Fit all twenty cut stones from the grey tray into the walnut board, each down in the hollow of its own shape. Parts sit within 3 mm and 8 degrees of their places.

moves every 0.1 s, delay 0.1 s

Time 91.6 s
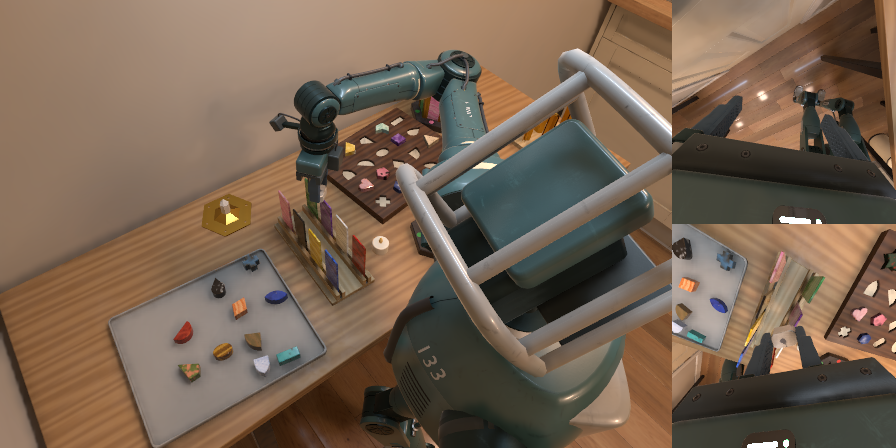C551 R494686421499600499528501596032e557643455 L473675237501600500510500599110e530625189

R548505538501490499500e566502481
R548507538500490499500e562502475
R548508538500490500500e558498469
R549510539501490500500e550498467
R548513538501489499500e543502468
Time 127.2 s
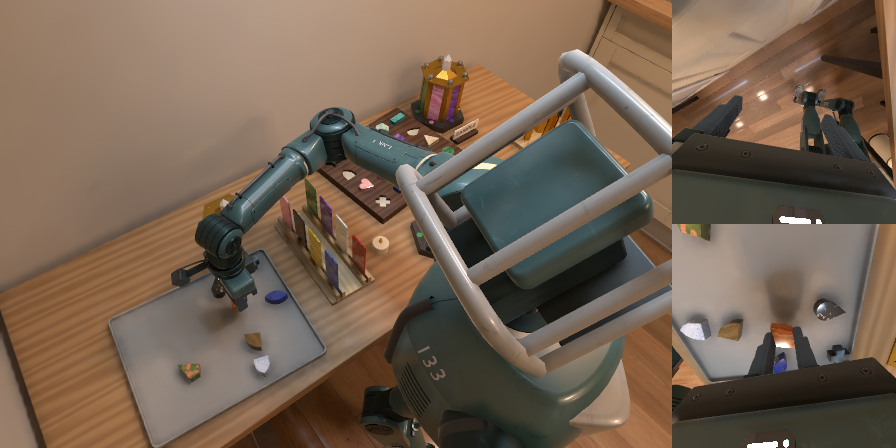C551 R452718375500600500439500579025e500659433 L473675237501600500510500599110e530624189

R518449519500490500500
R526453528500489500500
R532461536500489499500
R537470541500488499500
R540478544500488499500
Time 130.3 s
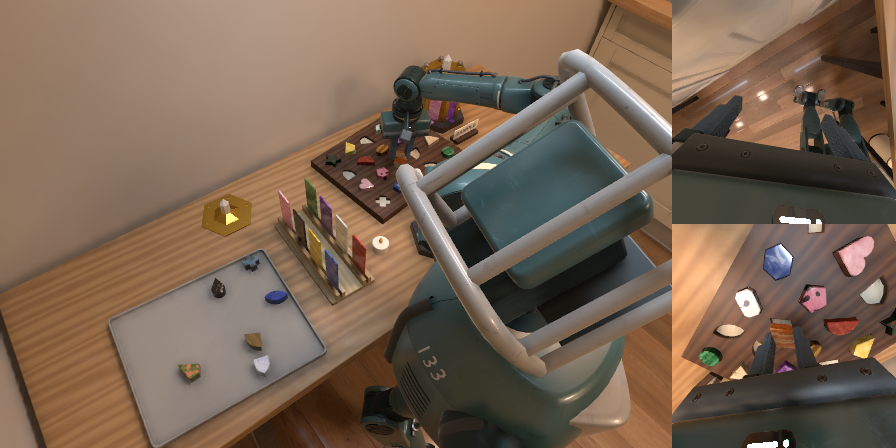C551 R540719478500600500401500488025e601645438 L473675237501600500510500599110e530624189

R500508500
R500507500
R500506500500500500510
R500504500499500500507
R500501500
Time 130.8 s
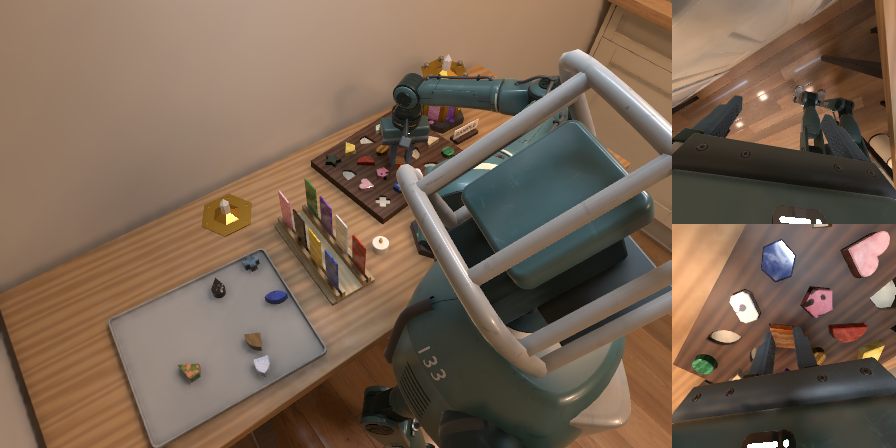C551 R541724478500600500401500488029e600645438 L473675237501600500510500599110e530624189

hold
R500498500
R500491500
R499482499
R497469495500499500500
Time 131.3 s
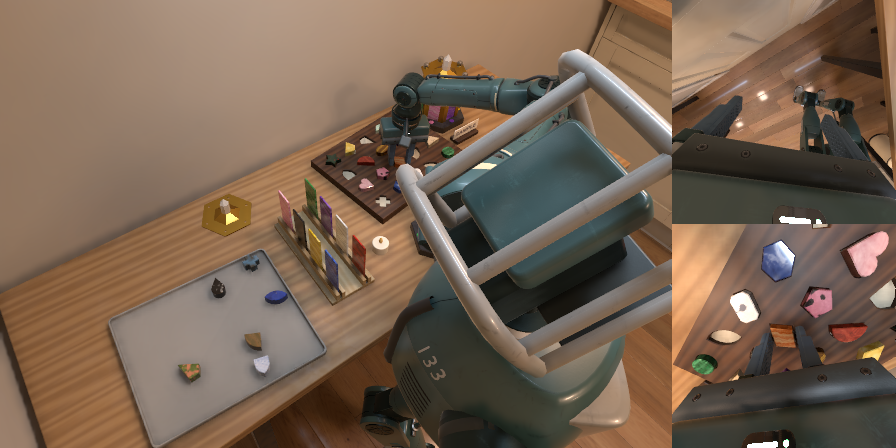C551 R540722478500600500401500488032e601645438 L473675237501600500510500599110e530624189

R493458490500497500505e505496495
R485454481500495500500e503497497
R477457472500495500500e497496502
R470464464500494500500e492495506
R466471459500494500500e486498511
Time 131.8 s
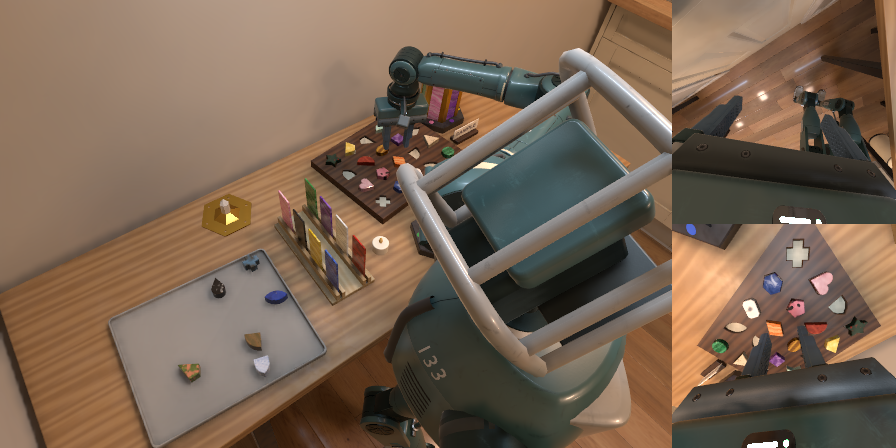C551 R534701470500600500402500483037e602642437 L473675237501600500510500599110e530624189

R464477456500494499500e479501516
R463482455500494500500
R462487454499494500500
R462490453499494500500
R461493453499494500500
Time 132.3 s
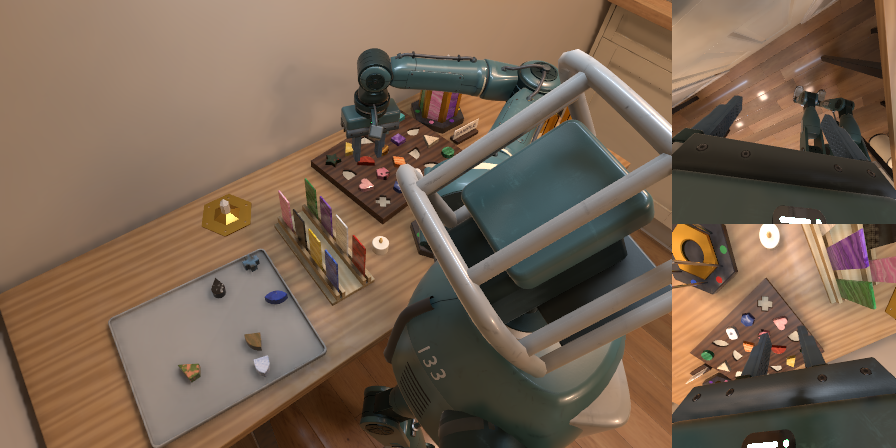C551 R515689446500600501404500471037e590641445 L473675237501600500510500599110e530624189

R461495453499494500500
R462496454499495500500
R461497453500495501500
R461499453500494501500
R461500453500494500500
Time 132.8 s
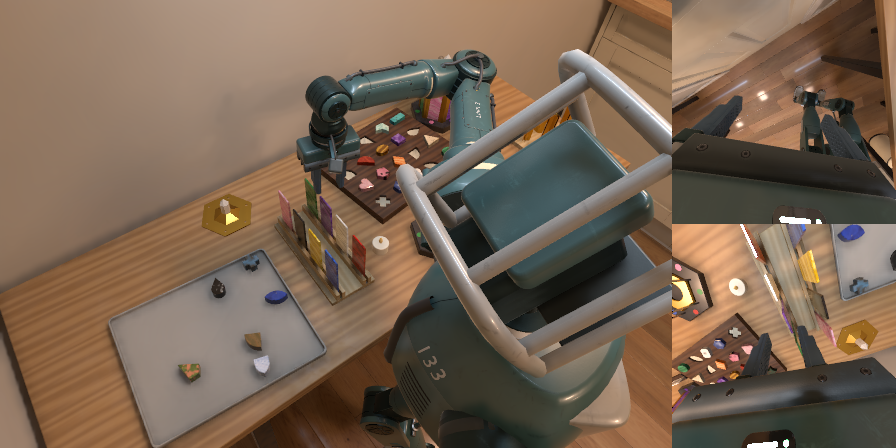C551 R494686420500600500408500461037e560643455 L473675237501600500510500599110e530624189

R460500453499494500500e429503494
R461501452499494500500e432501487
R462503453500494501500e436500481
R461505453500494501500
R461506453500494500500
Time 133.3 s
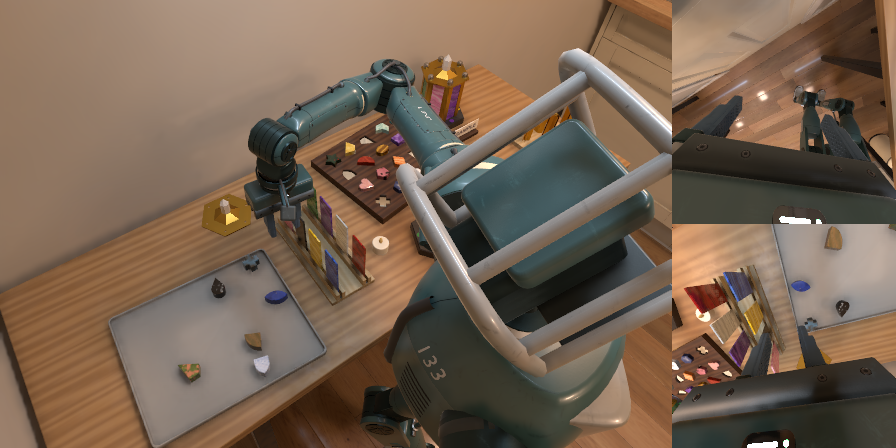C551 R474687393500600500413501451037e522645449 L473675237501600500510500599110e530624189

R462508454499494500500
R462511454499494501500
R462513454500494501500
R462517455500494501500
R463522456499494500500
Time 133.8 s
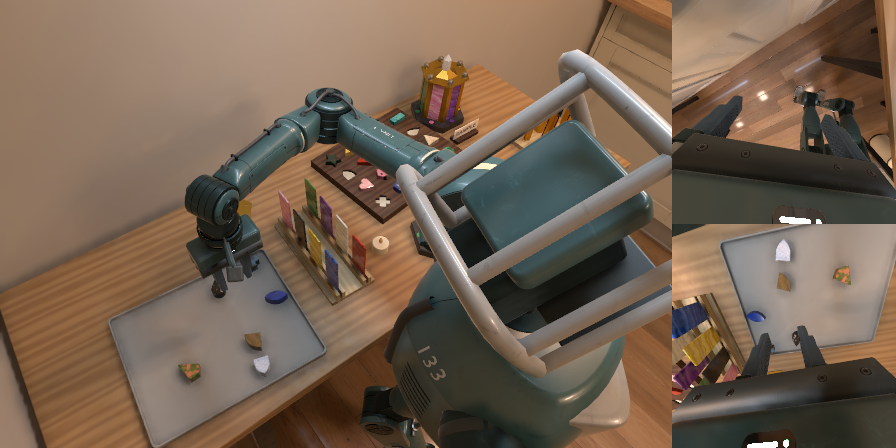C551 R453692367500600500419501442037e494647429 L473675237501600500510500599110e530624189

R465529459499494500500e473509458
R468535463500494501500
R474543470500494501500
R481548478499494501500
R489542488499495501500
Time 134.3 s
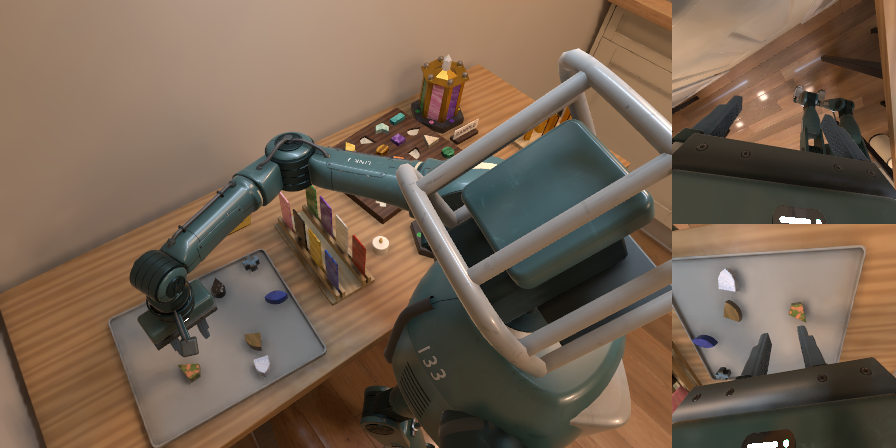C551 R436709345501600501426501433037e480654406 L473675237501600500510500599110e530624189

R495531496500497501500
R498518500
hold
hold
hold
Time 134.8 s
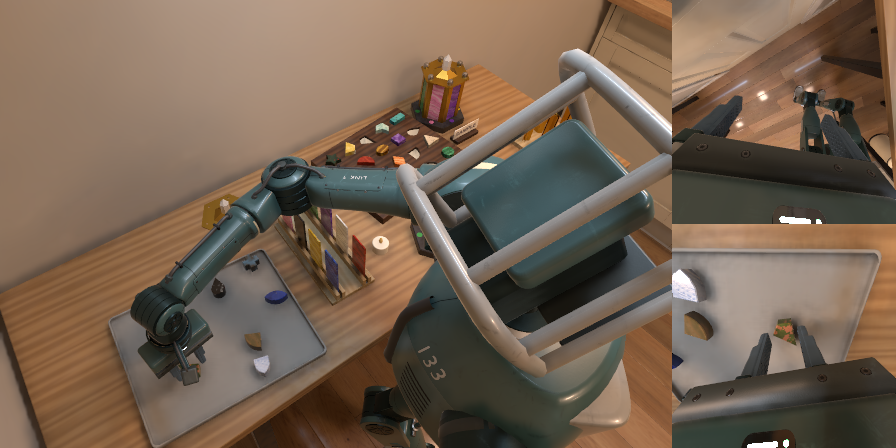C551 R433722342500600500429500430037e480661401 L473675237501600500510500599110e530624189

hold
R500505501
R500510501500499500500
R500511501
R500508500500500500462
